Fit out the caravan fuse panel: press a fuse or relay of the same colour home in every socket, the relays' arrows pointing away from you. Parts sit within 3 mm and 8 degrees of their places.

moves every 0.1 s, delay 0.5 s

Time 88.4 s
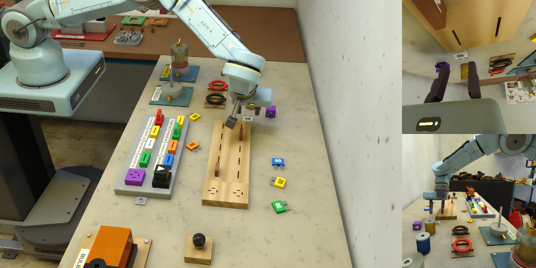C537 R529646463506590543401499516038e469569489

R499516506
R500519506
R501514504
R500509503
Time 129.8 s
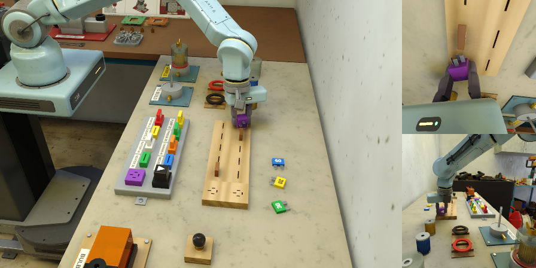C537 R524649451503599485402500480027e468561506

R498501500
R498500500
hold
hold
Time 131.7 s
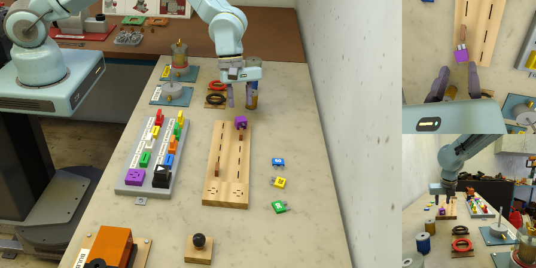C537 R522635454509589455402500480038e465557531

hold
hold
hold
R501509494500499500500
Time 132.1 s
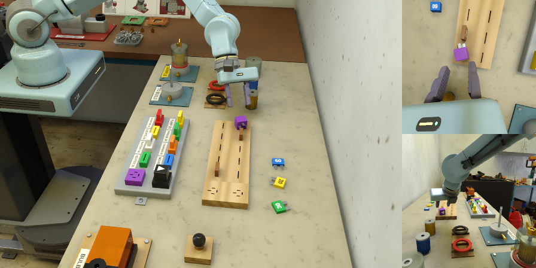C537 R521638456513578439402500480038e465565542

R502517488
R503520485500499501500
R503518487
R502515490e506507487
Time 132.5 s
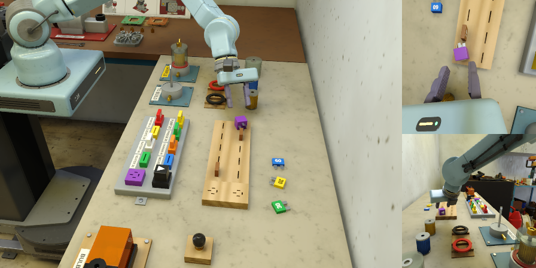C537 R521638456513578438402500480038e465565542

R501511492
R501506496
hold
hold
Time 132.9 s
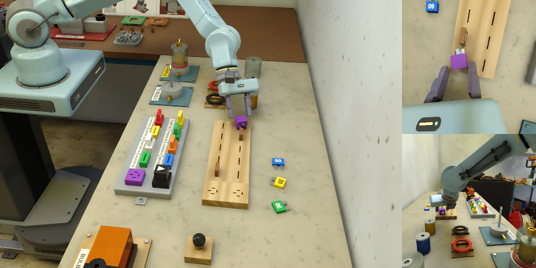C537 R523646451513578438402500479038e468571537

R500500500500500500462
hold
hold
hold
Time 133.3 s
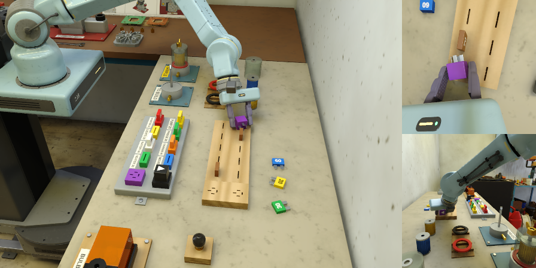C537 R523649448513578438402500479038e469572535

hold
hold
hold
hold
hold
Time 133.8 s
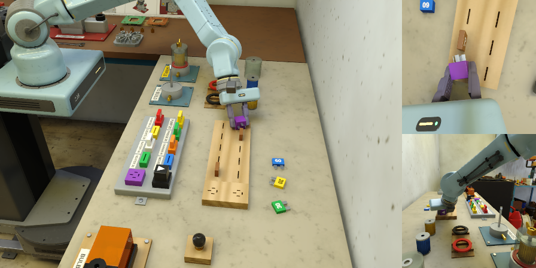C537 R523649448513578438402500479027e469572535

hold
R498487499501500500500
R495473496504500500500
R486468490510501499500
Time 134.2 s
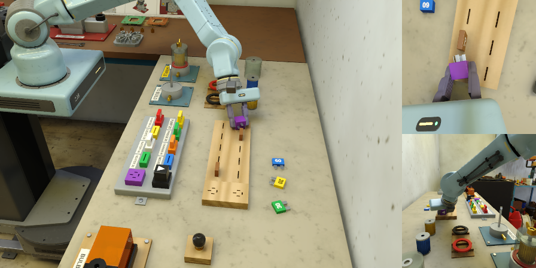C537 R523649448513578438402500479026e469572535

R478472484515502498500
R474476480517503498500
R474481481518503499500
R475485481519502499500
R474489481518502499500
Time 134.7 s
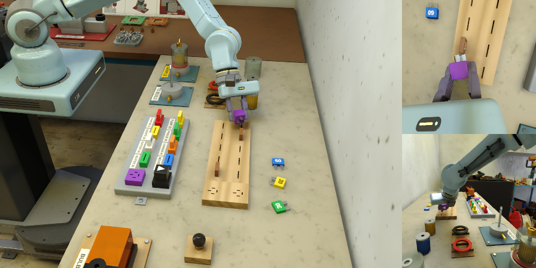C537 R520640447513582444402501479026e467561530

R474493482518503499500
R475496483518503499500
R475498481518503499500
R474499481518503500500
